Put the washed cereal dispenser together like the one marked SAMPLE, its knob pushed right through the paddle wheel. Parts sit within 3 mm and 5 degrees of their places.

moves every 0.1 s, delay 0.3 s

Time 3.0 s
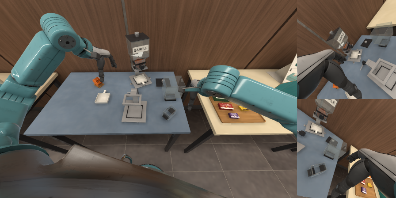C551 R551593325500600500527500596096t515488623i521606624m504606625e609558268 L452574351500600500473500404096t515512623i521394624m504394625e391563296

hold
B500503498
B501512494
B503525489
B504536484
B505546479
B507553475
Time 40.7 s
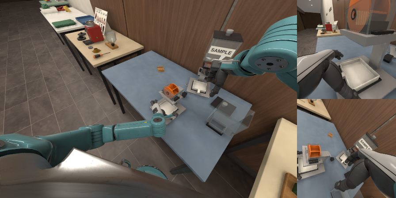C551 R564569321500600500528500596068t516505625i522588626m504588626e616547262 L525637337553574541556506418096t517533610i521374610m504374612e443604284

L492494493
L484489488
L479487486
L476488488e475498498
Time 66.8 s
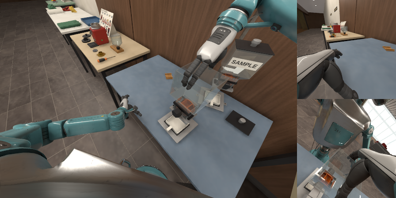C551 R544554316504600503419504441096t507476617i522611622m504609623e598525277 L479632342553574541556506418096t515536606i521370607m504370608e399589281

Ri500510489
Rt501500498i501502496m500507494
R500498500t497503501i501491507m500498502
R501487500t496508506i500486511m500491508
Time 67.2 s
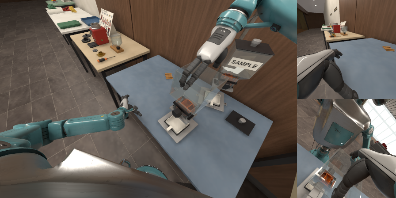C551 R544554316504600503419504441096t518463608i520632608m504625612e598525277 L479632342553574541556506418096t515536606i521370607m504370608e399589281

R502474500500501500500t497512509i500484511m500489509e496485499
R514469502500508500500t499511508i500486509m500488508e504481493
R530473505500517500500t500508506i500488508m500487508
R545479506500525501500t500506503i500489506m500488506
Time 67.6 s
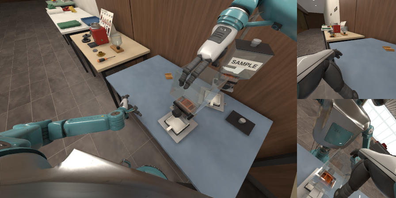C551 R545552316504600503419504441096t516466609i521624612m504625613e598524277 L479632342553574541556506418096t515536606i521370607m504370608e399589281

R552486507500528501500t500504502i500488504m500488504
R554495507500529500500t500505503i500487503m500489502
R553504506500529500500t500507504i500492501m500490501e530503471
R552515505500527501500t500508504i500490500m500488500e529507471
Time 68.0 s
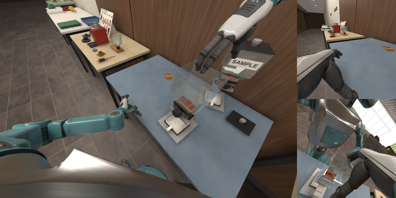C551 R556540317503600502408504460096t515478618i521609623m504609624e603518272 L479632342553574541556506418096t515536606i521370607m504370608e399589281

R549523504500525501500t500510504i500489500m500488500
R546531504500522500500t500511503i500488500m500488500
R543535504500520500500t500510501i500489500m500489500
R540539503500519500500t500510500i500495500m500495500
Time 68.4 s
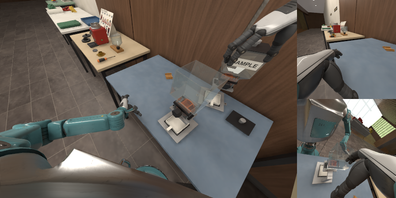C551 R578541320503600500400503501094t515486622i521594625m504595625e616520260 L479632342553574541556506417096t515536606i521370607m504370608e399589281

R538540502500518500500t500510500i500496500m500496500
R536541502500517500500t500511500e512515479
R535542502500516500500t500511500m500498500
R535543501501517500500t500501500i500498500m500498500
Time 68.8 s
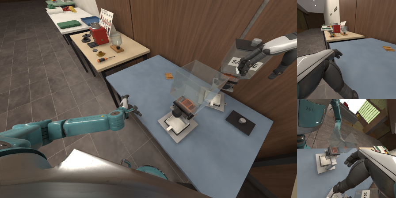C551 R597556321502600499405502532068t515499625i521581625m504582625e624528250 L479632342553574541556505418096t515536606i521370607m504370608e399589281

R535544500501517500500t500512499i500491499m500495499
R534544500501518500500t500503500i500501500m500500499
R533545500500519500500t500504500i500503500m500501500
R532545499500520500500e504512488
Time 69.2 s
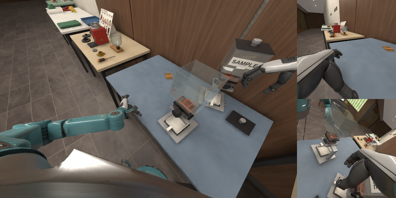C551 R612574322501600499416502554054t515510625i521579625m504579625e629535243 L479632342553574541556505418096t515536606i521370607m504370608e399589281

R532545499501520500500
R531546498501522500500
R529548496501523499500
R527548495501524499500
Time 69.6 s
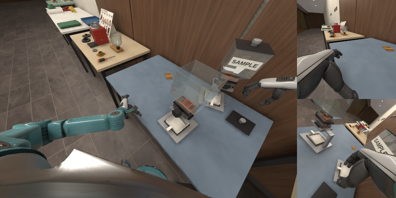C551 R626593322500600498434501575050t515514625i521579625m504579625e631541237 L479632342553574541556505418096t515536606i521370607m504370608e399589281

R526547495501524500500
R521545496501521500500
R515541497501515500500e497512503
R508527498500508499500
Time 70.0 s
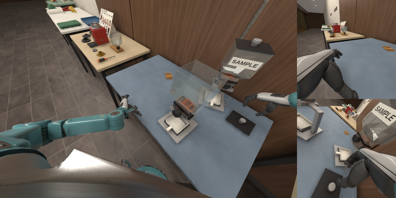C551 R638613320500600499462501593050t515514625i521579625m504579625e631548233 L479632342553574541556506418096t515536606i521370607m504370608e399589281

R503510500500503499500
hold
hold
hold
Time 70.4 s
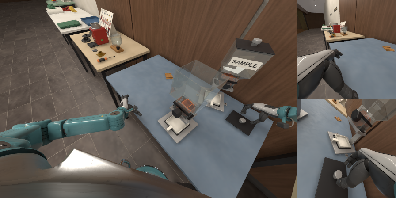C551 R645629319500600500484500599050t515514625i521579625m504579625e630553234 L479632342553574541556506418096t515536606i521370607m504370608e399589281

R499509500t500502500i500498500m500498500
R498518499t500504500m500499500
R498522499t501514498i500491499m500496499
R500518500t500502500i500499500m500499500
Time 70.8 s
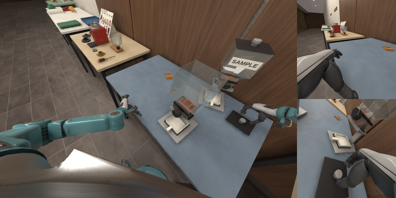C551 R645629319500600500485500599050t515514625i521579625m504579625e630553234 L479632342553574541556506418096t515536606i521370607m504370608e399589281

R500510500t500511498i500493499m500495499
Rt499495501i500502501m500500501
R500501500
hold
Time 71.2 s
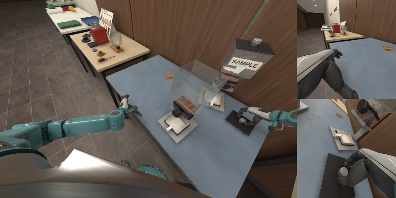C551 R645637319500600500485500599038t516522624i521574625m504576625e629557236 L479632342553574541556506418096t515536606i521370607m504370608e399589281

Rt500497500
Rt502517500i501490500m500488500
Rt503524498i501481496m500482495
Rt503524497i500481495m500482493
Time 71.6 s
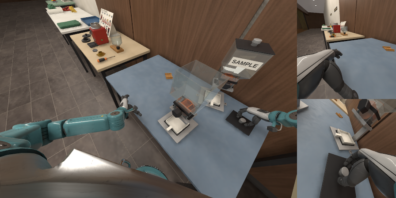C551 R645638319500600500485500599042t515519625i521575626m504576626e628558236 L479632342553574541556506418096t515536606i521370607m504370608e399589281

Rt504528492i499482494m500483492
Rt503531490i498482493m501483491
Rm501483491
hold
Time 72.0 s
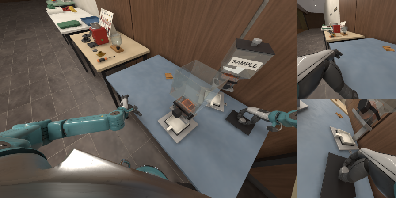C551 R645638319500600500485500599021t517529626i523565625m504565624e628558236 L479632342553574541556506418096t515536606i521370607m504370608e399589281

hold
hold
R500501500501501501500
hold
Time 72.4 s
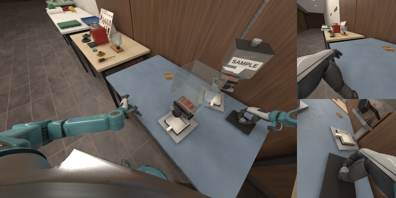C551 R645638319500600499485501599020t517529626i522564624m503564623e628558236 L479632342553574541556506418096t515536606i521370607m504370608e399589281

hold
R500495500
R500488500
R500478500
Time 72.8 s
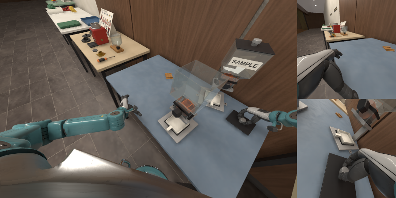C551 R645638319499600500485500599020t517529626i522564624m503564623e628558236 L479632342553574541556506418096t515536606i521370607m504370608e399589281

R500472500
R500479500
hold
hold
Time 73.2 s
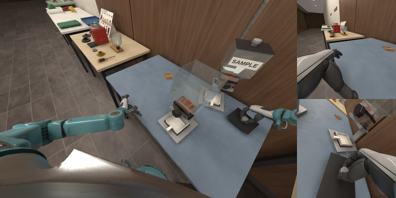C551 R645631319500600500485500599019t519528626i522563624m503562622e629555234 L479632342553574541556506418096t515536606i521370607m504370608e399589281

hold
R488481501500499500500
R476463502499499500500
R471454503e506474489
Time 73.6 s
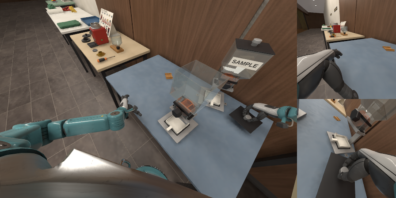C551 R645628319499600500485500599019t519528627i522563624m503561622e631553233 L479632342553574541556506418096t515536606i521370607m504370608e399589281

R471455503499499501500
R471455503
R472455502498499501500
R471455503
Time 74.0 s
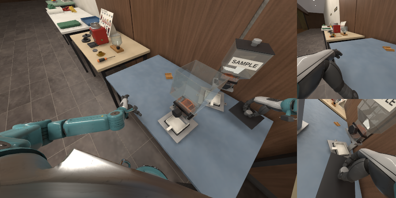C551 R636613320500600499484501599019t520528627i522563624m503561622e633546229 L479632342553574541556506418096t515536606i521370607m504370608e399589281

R471455503
R471455503499499501500
R471455503e498483508
R471456503499499501500
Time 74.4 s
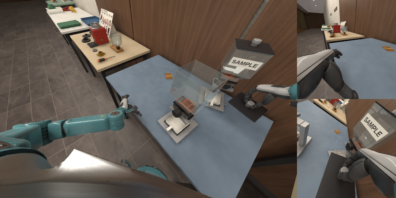C551 R622592321499600498483502599019t520528627i522563624m503561622e633538227 L479632342553574541556506418096t515536606i521370607m504370608e399589281

R470456503498499501500
R470456502
R469456503499499501500
R468457502499499501500
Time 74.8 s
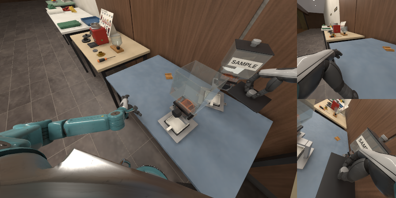C551 R611576322498600496482503598019t520528627i522563624m503561622e633534230 L479632342553574541556506418096t515536606i521370607m504370608e399589281

R468458502498499501500e490478519
R467458502498499501500e489476518
R467459502498499501500
R465461501498499501500
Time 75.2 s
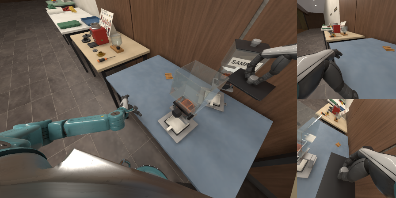C551 R596555323497600494481505598019t520528627i522563624m503561621e629525238 L479632342553574541556506418096t515536606i521370607m504370608e399589281

R462463501498498501500
R459467499497498501500
R456472498497498501500
R452480495e480479516
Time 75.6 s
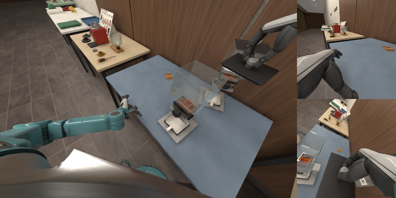C551 R583541323496600491479508598019t520528627i522563624m503561621e625517244 L479632342553574541556506418096t515536606i521370607m504370608e399589281

R450489492499499501500e482482513
R450501489e484488513
R453510487e487492511
R463519489
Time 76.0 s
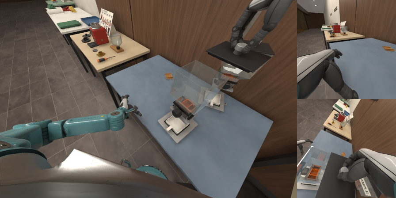C551 R564530321495599488477511597019t520528627i522563624m503561621e617508252 L479632342553575541556506418096t515536606i521370607m504370608e399589281

R475522493
R488516497
hold
hold
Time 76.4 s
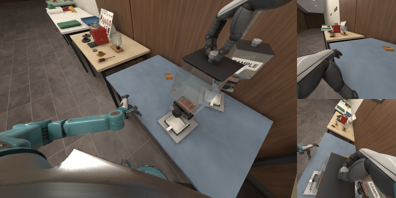C551 R546535317495599487476511597019t520528627i522563624m503561621e611505257 L479632342553574541556506418096t515536606i521370607m504370608e399589281

hold
R501503500499500500500
R501506501
R501507501
R500507500
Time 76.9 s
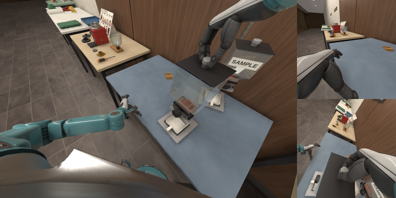C551 R544538316495599487476511597019t520528627i522563624m503561621e611506258 L479632342553574541556506418096t515536606i521370607m504370608e399589281

R500507499
R500507500
R500507500
R500506500
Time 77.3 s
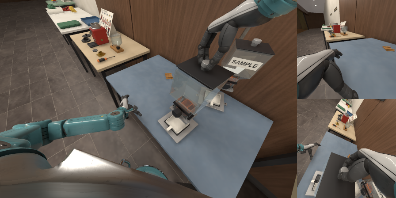C551 R544541316495599487476512596019t520528627i522563624m503561621e612507258 L479632342553574541556506418096t515536606i521370607m504370608e399589281

R500504500
hold
hold
Rt500516496i499492497m501493497
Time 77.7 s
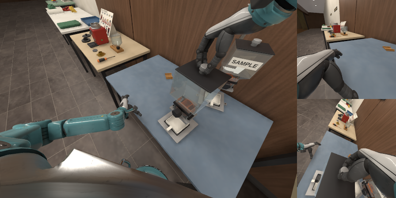C551 R545544316495599487476512596019t520528627i522563624m503561621e612508259 L479632342553574541556506418096t515536606i521370607m504370608e399589281

Rt500501500i500500501m500499500
Rt500499500i500501500m500501500
Rt500499500i500502500m500502500
Rt500499500i500502500m500502500
Rt500498499i500503500m500503500
Rt497491498i500510501m500511502
Rt496487498i499516501m501520503
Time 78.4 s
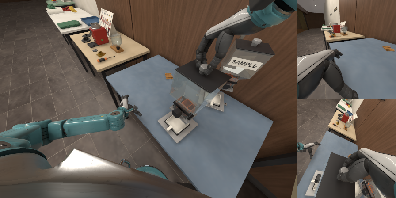C551 R545544317495599487476512596024t520525627i522566624m503563622e612508259 L479632342553574541556506418096t515536606i521370607m504370608e399589281

Rt496491499i499513501m501515503
Ri499506500m501507501
Rt499500500i500499500m501499501
Rt499501499i500497500m501497500
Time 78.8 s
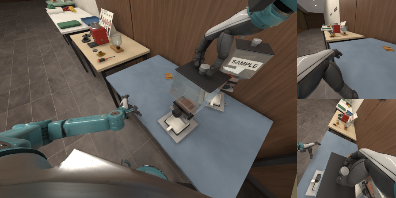C551 R545544316495599487476512596047t517516625i522578625m503578624e612509259 L479632342553574541556506418096t515536606i521370607m504370608e399589281

Rm500497500
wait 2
R500488500t500494500i500506500m500506500
R502476498t500488500i500511500m500512500
R508472490t500484500i500516500m500516500
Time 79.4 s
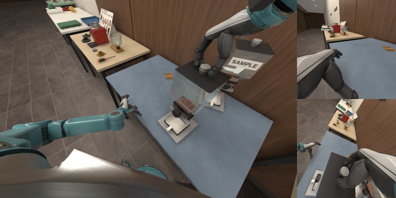C551 R545544316495599487476512596049t515515624i521579625m504578625e612509259 L479632342553574541556506418096t515536606i521370607m504370608e399589281

R516476480t500484500i500515500m500515500e510492481
R524484471t500490500e519498472
R530491465e523504467
R532497464e525510464
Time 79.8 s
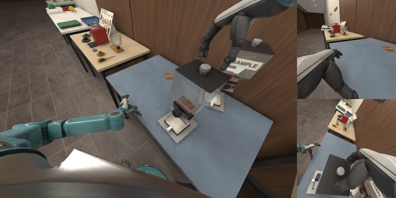C551 R547535314495599487476512596076t515502624i521593626m504592625e612506257 L479632342553574541556505418096t515536606i521370607m504370608e399589281

R533501464e524513462
R532505465e522516462
R532507465e520519461
R533509466e517522461
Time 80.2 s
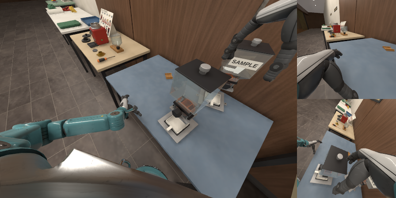C551 R559532299494599487477511597090t515494624i521599626m504599625e621507243 L479632342553574541556505417096t515536606i521370607m504370608e399589281

R531510468e513521461
R519507480
R506502493
hold
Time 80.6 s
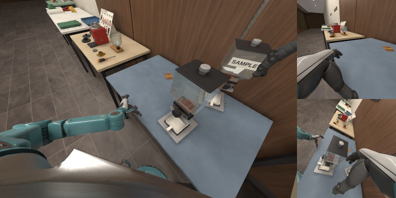C551 R573535285494599487477511597090t515494624i521599626m504599625e630515227 L479632342553574541556505417096t515536606i521370607m504370608e399589281

hold
hold
hold
hold
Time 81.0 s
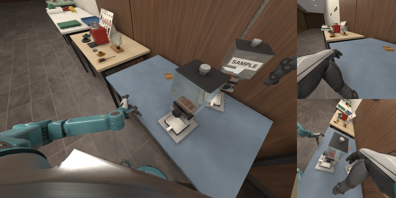C551 R576536281495599487476512596090t515494624i521599626m504599625e632519220 L479632342553574541556505418096t515536606i521370607m504370608e399589281

hold
hold
hold
hold
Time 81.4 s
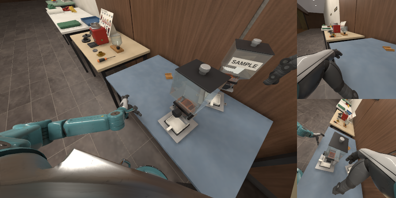C551 R576536281495599487476512596090t515494624i521599626m504599625e632519220 L479632342553574541556506418096t515536606i521370607m504370608e399589281

hold
hold
hold
hold
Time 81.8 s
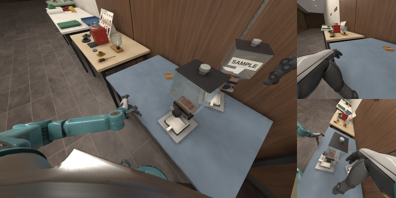C551 R576536282495599487476512596090t515494624i521599626m504599625e632519220 L479632342553574541556506418096t515536606i521370607m504370608e399589281

done
